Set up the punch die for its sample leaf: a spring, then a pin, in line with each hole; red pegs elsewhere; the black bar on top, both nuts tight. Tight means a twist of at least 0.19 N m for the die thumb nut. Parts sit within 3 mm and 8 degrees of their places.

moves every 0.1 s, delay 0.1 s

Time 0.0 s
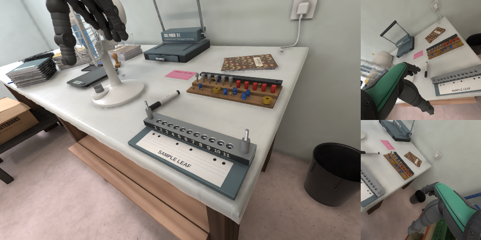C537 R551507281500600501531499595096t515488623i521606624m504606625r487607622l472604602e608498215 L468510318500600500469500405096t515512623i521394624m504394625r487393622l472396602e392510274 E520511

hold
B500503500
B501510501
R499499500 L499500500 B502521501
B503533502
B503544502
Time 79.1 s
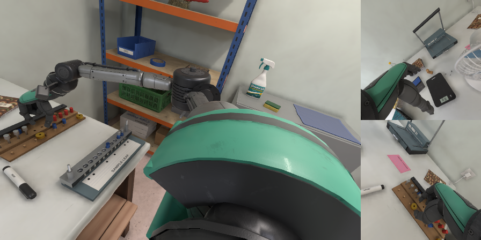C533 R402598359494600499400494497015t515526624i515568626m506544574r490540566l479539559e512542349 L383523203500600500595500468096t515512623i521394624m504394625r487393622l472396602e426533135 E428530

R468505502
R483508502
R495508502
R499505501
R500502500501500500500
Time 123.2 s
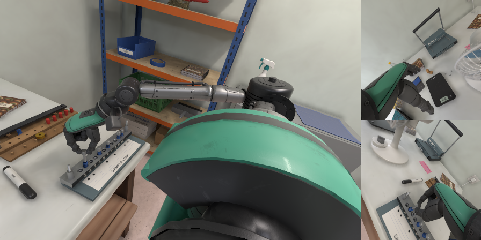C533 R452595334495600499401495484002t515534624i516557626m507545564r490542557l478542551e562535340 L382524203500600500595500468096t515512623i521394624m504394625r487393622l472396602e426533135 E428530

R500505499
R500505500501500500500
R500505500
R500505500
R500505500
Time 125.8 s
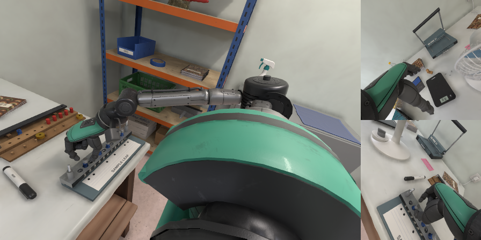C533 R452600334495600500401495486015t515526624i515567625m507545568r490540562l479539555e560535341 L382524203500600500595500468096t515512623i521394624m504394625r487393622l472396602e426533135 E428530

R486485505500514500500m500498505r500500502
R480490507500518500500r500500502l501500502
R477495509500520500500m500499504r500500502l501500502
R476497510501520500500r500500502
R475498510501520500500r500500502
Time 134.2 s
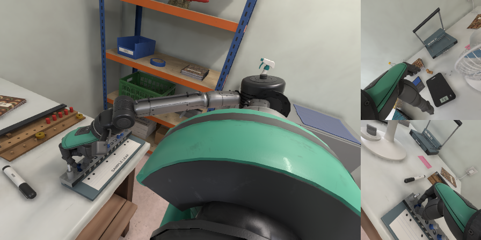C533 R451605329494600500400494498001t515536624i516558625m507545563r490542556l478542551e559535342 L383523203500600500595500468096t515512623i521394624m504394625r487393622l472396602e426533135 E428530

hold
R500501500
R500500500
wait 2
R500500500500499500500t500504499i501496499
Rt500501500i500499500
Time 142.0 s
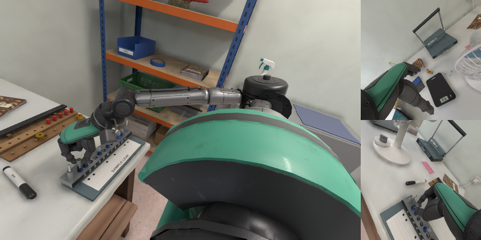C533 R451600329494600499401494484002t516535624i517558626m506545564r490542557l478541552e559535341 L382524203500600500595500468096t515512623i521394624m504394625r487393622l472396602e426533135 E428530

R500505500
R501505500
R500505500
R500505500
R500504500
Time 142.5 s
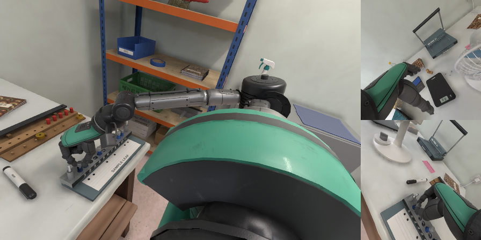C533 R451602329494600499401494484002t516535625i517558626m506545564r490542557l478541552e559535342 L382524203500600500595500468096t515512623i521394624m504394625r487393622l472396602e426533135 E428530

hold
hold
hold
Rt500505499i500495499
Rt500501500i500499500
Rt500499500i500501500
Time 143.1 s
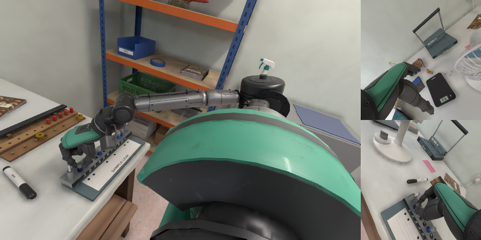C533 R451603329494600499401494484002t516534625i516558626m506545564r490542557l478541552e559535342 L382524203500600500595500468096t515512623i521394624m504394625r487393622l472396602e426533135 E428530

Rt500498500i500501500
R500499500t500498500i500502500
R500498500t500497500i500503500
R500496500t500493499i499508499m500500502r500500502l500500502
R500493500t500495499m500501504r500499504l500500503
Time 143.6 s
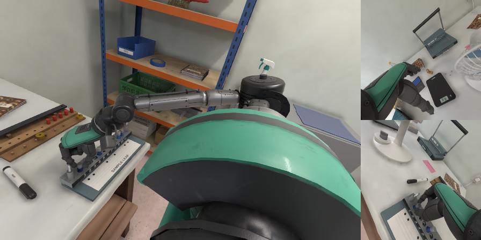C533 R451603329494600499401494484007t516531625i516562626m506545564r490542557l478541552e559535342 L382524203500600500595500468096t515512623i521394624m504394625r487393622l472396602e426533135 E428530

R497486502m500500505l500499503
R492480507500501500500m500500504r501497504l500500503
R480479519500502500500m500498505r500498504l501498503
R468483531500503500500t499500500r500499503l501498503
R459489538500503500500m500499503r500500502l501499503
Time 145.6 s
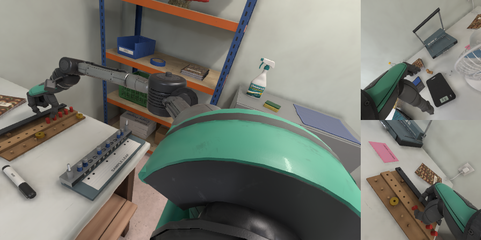C533 R400603377494600499400494498014t515527624i516568625m507543574r490540566l479539560e503548346 L383523203499600500595501468096t515512623i521394624m504394625r487393622l472396602e426533135 E428530

hold
R501507500t500502500i499498500
R501513501t500504500i499496500
R501513500i500496500
R500507500t500503500i500495500
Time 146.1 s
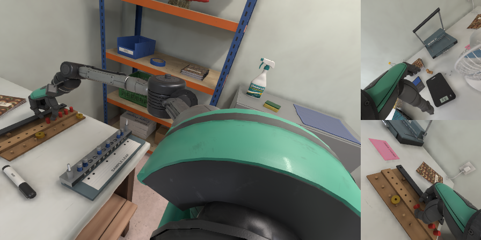C533 R400607377494600500400494498009t515530624i515565625m507543574r490540566l479539560e503549346 L383523203500600500595500468096t515512623i521394624m504394625r487393622l472396602e426533135 E428530

R500502500t500503500i500495500
Rt500503500i501495500
Rt500503500i501495500
R500498500t500503500i501495500
R500489500t500503500i500495500
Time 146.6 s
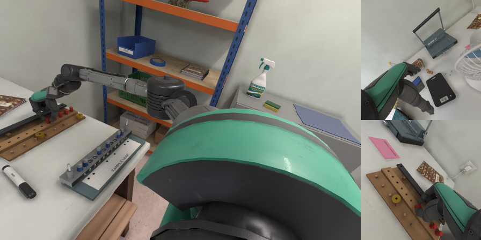C533 R400608377494600500400494498002t515533624i516558626m507543574r490540566l479539560e502550346 L383523203500600500595500468096t515512623i521394624m504394625r487393622l472396602e426533135 E428530

R503479499t500501500i500497499
R516472497t501505498i501494497m500500499r500500499l500500499
R532474494t501508497i502492496m500500497r500500497l500500497
R547482491i501493497l501500497
R554491489t501509498i501493498m500500497r500500497
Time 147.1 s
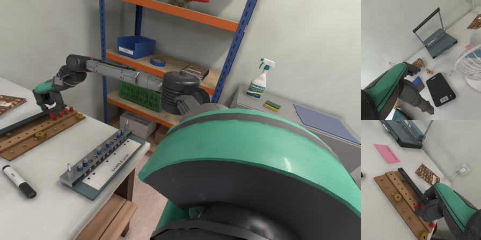C533 R410597375494600500400494498001t515534624i516556625m507543571r490540563l479539557e517545350 L383523203500600500595500468096t515512623i521394624m504394625r487393622l472396602e426533135 E428530

R557497489m500500497r500500497l501501498
R558500489t500508498m500500497l500500498
R558500489i501492498m500500497r500500497l500500498
R558500488m500500497l500500498
R557499489t501507498m500500497r500501497l500501498e553486484
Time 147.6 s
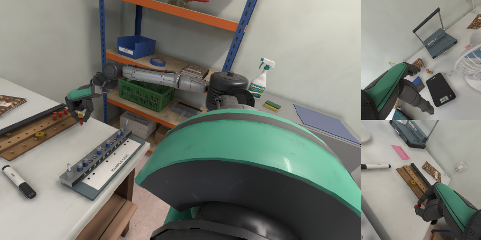C533 R439596370493600501400493498001t515535624i516557626m507543567r490540559l479540554e545538347 L383523203500600500595500468096t515512623i521394624m504394625r487393622l472396602e426533135 E428530

R557500489
R553501489m500501497l500501498
R548503490r499501499
R533507493
R518510497
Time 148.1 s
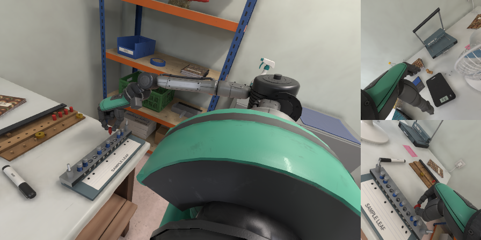C533 R463597365494600501400494498001t515535624i516557626m507545563r490541557l478541552e566532337 L383523203500600500595500468096t515512623i521394624m504394625r487393622l472396602e426533135 E428530

R507510499m500501499r500501499l500501499
R502506500
hold
R500500500
hold
hold
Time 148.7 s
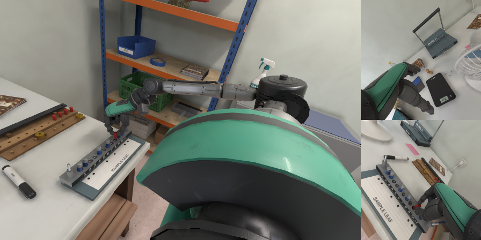C533 R464600365494600500400494497002t515535624i516557626m507546562r490542556l478542551e567532337 L383523203500600500595500468096t515512623i521394624m504394625r487393622l472396602e426533135 E428530

R500501500499500500500
R499502500
R499503500
R499504500
R500505500
R500505500
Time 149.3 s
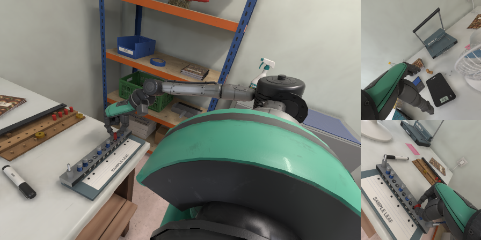C533 R464602365494600499400494497002t515535624i516557626m507546562r490542556l478542551e566532337 L383523203500600500595500468096t515512623i521394624m504394625r487393622l472396602e426533135 E428530

R500504500
R500504500
R500505499
R500505499
R500505500
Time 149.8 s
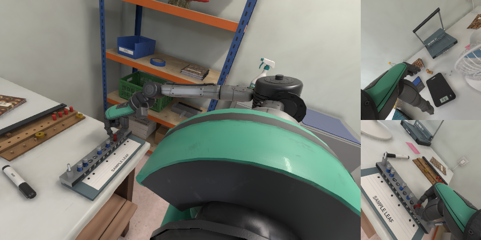C533 R464604365494600499400494497002t515535624i516557626m507546562r490542556l478542551e565533338 L383523203500600500595500468096t515512623i521394624m504394625r487393622l472396602e426533135 E428530

R500498501
hold
R500498500
hold
hold
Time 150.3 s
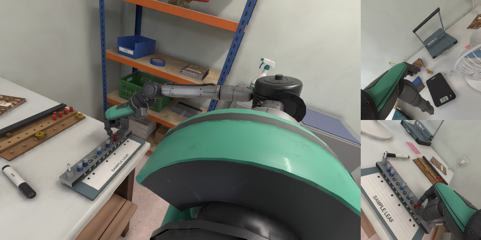C533 R464604365494600499400494497002t515535624i516557626m507546562r490542556l478542551e565532338 L383523203500600500595500468096t515512623i521394624m504394625r487393622l472396602e426533135 E428530

hold
Rt500504499i501495499
R500499500t500501500i500499500
Rt500499500i500501500
Rt500499500i500502500
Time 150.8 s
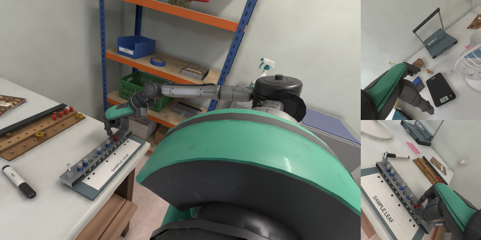C533 R464604365494600499400494497004t515533624i516558626m507546562r490542556l478542551e565533338 L383523203500600500595500468096t515512623i521394624m504394625r487393622l472396602e426533135 E428530

R500499500t500498500
R500498500t500497500i499503500
R500495500t500493500i499509499m500500502r500498502l500499501
R501492500t500495500m500497505r500498506l501498505
R501490500m500498508r500499506l500499504
R502490500m500499504r500500504l501498504
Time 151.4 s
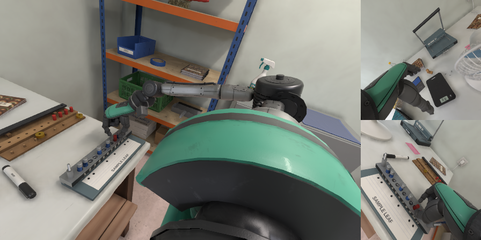C533 R464602365494600499400494497013t515527624i515567625m507544566r490540560l478540554e566532337 L383523203500600500595500468096t515512623i521394624m504394625r487393622l472396602e426533135 E428530

R511493501m500500502r500500502l501498503
R520497503i500499500m499500502r500500502l501499504
R518502502r500500502
R508505501m500500502r500500502
R501509500m500500502r500500502
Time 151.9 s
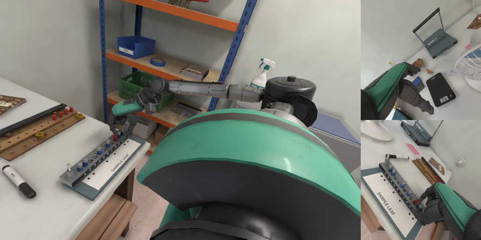C533 R470600365494600500400494497014t515526624i515568625m506543571r490540564l479539559e570531334 L383523203499600500595501468096t515512623i521394624m504394625r487393622l472396602e426533135 E428530

R500512500m500500502
R500513500m500500502
R501515500
R501514500500500499500m500501502
R502513500
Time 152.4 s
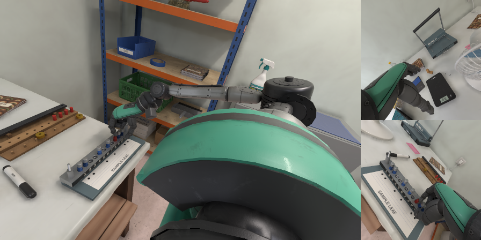C533 R469603366492600500400492498013t515526624i515565624m506543573r490540566l479539559e569532336 L383523203499600500595501468096t515512623i521394624m504394625r487393622l472396602e426533136 E428530

Ri499503502
hold
Ri499504502
R502510500i499505502
R500504501i499506502
R499500501
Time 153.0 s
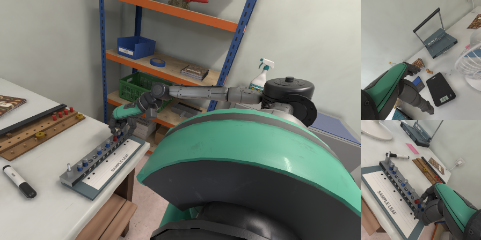C533 R469603366492600500400492498013t515526624i515565625m506544574r490540566l479539559e569532335 L383523203499600500595501468096t515512623i521394624m504394625r487393622l472396602e426533136 E428530

R499497501i500506502
R497491501
R493484501i500501500
R481482505i500497499
R464486509
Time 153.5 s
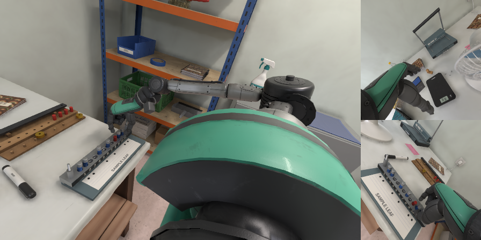C533 R466597367494600500400494497015t515526624i515570627m506544575r490540566l479539559e567531336 L383523203499600500595501468096t515512623i521394624m504394625r487393622l472396602e426533135 E428530

R450492513i500498499
R445497514
R444499515
R444500514
R444500514
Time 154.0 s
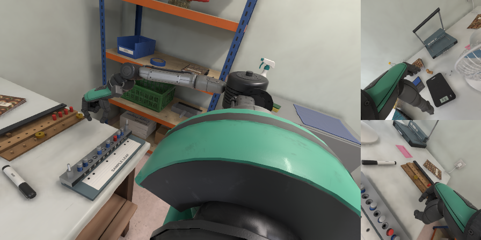C533 R440595373494600499400494497014t515526624i515567626m506544575r490540566l479539559e545538347 L383523203499600500595501468096t515512623i521394624m504394625r487393622l472396602e426533135 E428530

R445501515
R445501515e444513505
R444502515502500500500e441510500
R446505514e441508495
R451510513
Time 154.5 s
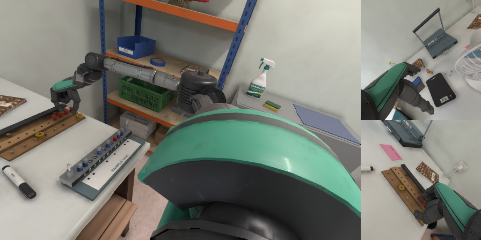C533 R412597380495600499400495497014t515526624i515567626m506544575r490540566l479539559e515545350 L383523203499600500595501468096t515512623i521394624m504394625r487393622l472396602e426533135 E428530

R464514510
R479517506
R493515504
R498508502
R500503501
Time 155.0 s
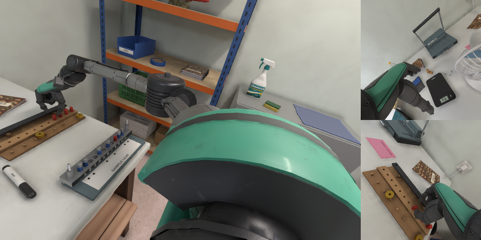C533 R402603383494600500400494497014t515526624i515567626m506544575r490540566l479539559e502548346 L383523203499600500595500468096t515512623i521394624m504394625r487393622l472396602e426533135 E428530

hold
hold
hold
R501506500t500505500i500494500
R501512500
R500513500t500505500i500494500
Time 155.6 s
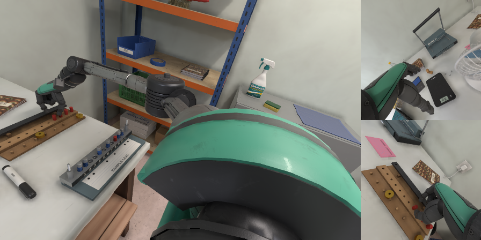C533 R402605383494600500400494497010t515529624i515564626m506544575r490540566l479539559e502549346 L383523203500600500595500468096t515512623i521394624m504394625r487393622l472396602e426533135 E428530

R499507500t500504500i501494500
R500503500t500504500i501494500
Rt500504500i501494500
R501500500t500501500i500497500
R501498500t501505498i501494497m500500499r500500499l500500499
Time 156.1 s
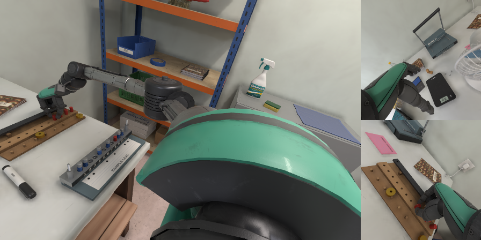C533 R402608383494600500400494497002t515534625i516558627m506544575r490540566l479539559e501550346 L383523203500600500595500468096t515512623i521394624m504394625r487393622l472396602e426533135 E428530

R500490500t501509497i502490496m500500497r500500497l500500497
R502479499l501500497
R515473494m500500497r500500497
R530474489m500500497r500500497l501501498
R544482484m500500497l500500498
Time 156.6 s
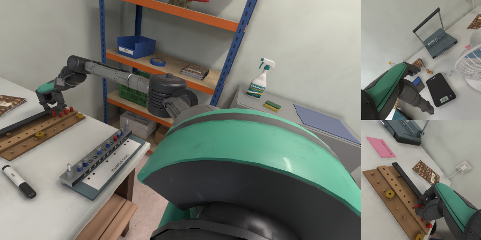C533 R406600382494600500400494497001t515534624i517556625m506544571r490540562l479539556e510546349 L383523203500600500595500468096t515512623i521394624m504394625r487393622l472396602e426533135 E428530

R551491481499500500500m500500497r500500497l500500498
R555497480m500500497l500500498
R555499480m500500497r500501497l500501498
R554499479
R554500479m500500497l500501498
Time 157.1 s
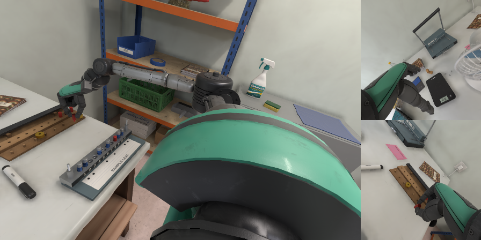C533 R430597372494600501400494498001t515534624i517556625m506544566r490541558l479540553e540540349 L383523203500600500595500468096t515512623i521394624m504394625r487393622l472396602e426533135 E428530

R555499479r499501498e553484484
R554499480e550486480
R551500481m500501498r500501499l500501499
R545503483
R531507488499500500500
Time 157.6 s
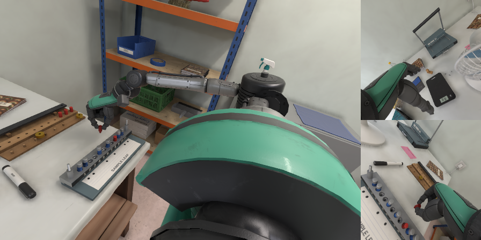C533 R456597363494600501400494497001t515534624i517556625m507545563r490542556l478541551e564532339 L383523203500600500595500468096t515512623i521394624m504394625r487393622l472396602e426533135 E428530

R517511493
R506510498
R502506500
R500502500
Rt502509497r499501500
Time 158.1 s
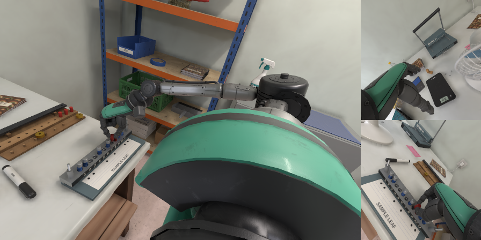C533 R463600360494600500400494498001t515534624i517556625m507545562r490542556l478542551e567531337 L383523203500600500595500468096t515512623i521394624m504394625r487393622l472396602e426533135 E428530

hold
hold
hold
R499501500500500499500
R499502500500500498500
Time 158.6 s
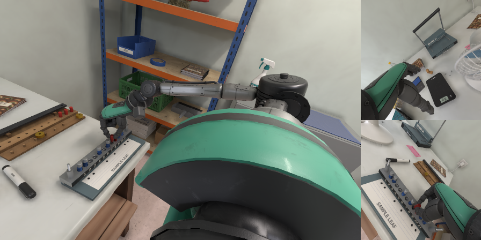C533 R463600360494600500400494498001t516535624i517557626m507545562r490543556l478542551e566531337 L383523203500600500595500468096t515512623i521394624m504394625r487393622l472396602e426533135 E428530

R499503500
R500504500
R500505499
R500505499
R500504500
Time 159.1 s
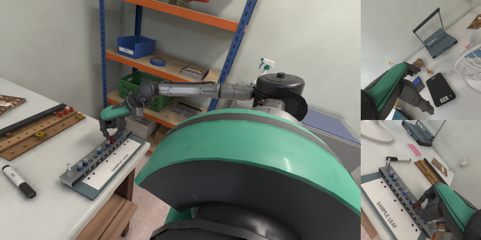C533 R462603360496600500400496498001t516535624i517557626m507545562r490543556l478542551e565531338 L383523203500600500595500468096t515512623i521394624m504394625r487393622l472396602e426533135 E428530

R500505500
R500505500
R500505499
R501503500
hold
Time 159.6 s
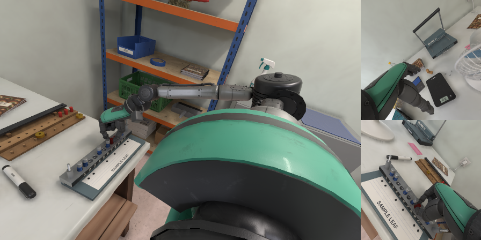C533 R462605360495600500400495498001t516535624i517557626m507545562r490543556l478542551e565531338 L383523203500600500595500468096t515512623i521394624m504394625r487393622l472396602e426533135 E428530

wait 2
R500500500t501504499i500495498
R500500500500499500500t499500500i500499500
Rt500499500i500501500
R500500500500500500500t500498500i500501500
R500499500t500498500i500502500
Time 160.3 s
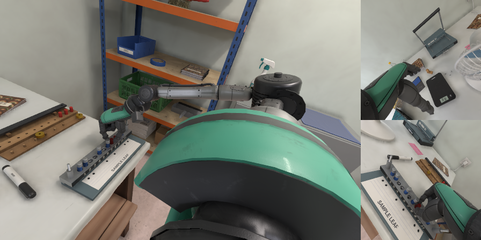C533 R462605360496600500400496497004t515533624i516559626m507545562r490543556l478542551e565532338 L383523203500600500595500468096t515512623i521394624m504394625r487393622l472396602e426533135 E428530

R500497500t500497500i500503500
R500495500t500493500i499509499m500499504r500499502l500499503
R500492500t500495500i499507499r500498506
R500490500i499505500m500499508r500499505l501498506
R502489501m500500504l500499504
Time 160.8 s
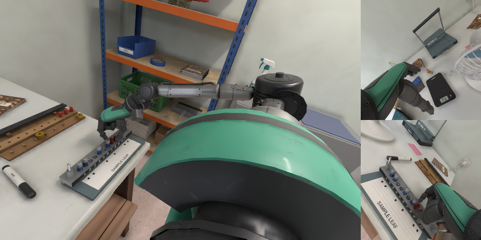C533 R462602360496600500400496497013t515527624i516567625m507544567r490541561l478540554e565531338 L383523203500600500595500468096t515512623i521394624m504394625r487393622l472396602e426533135 E428530

R511492502500500501500r500500502l500500503
R520497503500500502500t500499501m500500502r500500502l500500502
R517502502r500500502
R507505501m500500502r500500502l501500501
R501508500m500500502l501500501
